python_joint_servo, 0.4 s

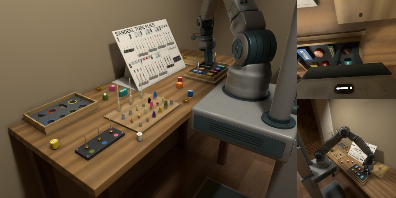R joints 44 45 -6 95 -6 48 -43, 379 -412 43, -20 0 -98, -3 -100 0, 36. Torso joints 562. Base. Camera -131 835 480, 54 -71 -46, -80 -60 -3
arm.servo_j([0.774, 0.785, -0.103, 1.658, -0.106, 0.843, -0.748])
arm.gripper.move(0.036)
torso.move(0.562)
base.move(0.000, 0.000, 0.000)

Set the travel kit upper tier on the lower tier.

arm.servo_j([0.672, 0.625, -0.096, 1.812, -0.099, 0.847, -0.655])
arm.gripper.move(0.022)
